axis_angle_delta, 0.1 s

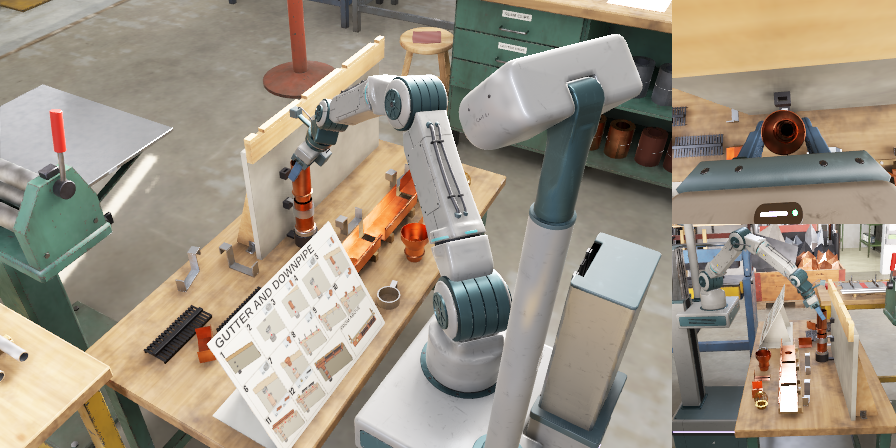R 682 -307 242, 50 3 -86, 5 -100 0, 49. Base. Camera -221 768 1211, 46 -62 -64, -82 -57 -4

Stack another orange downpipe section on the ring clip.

position: 0.0 0.0 -0.5; gripper: 3.9
base: 0.0 0.0 0.0
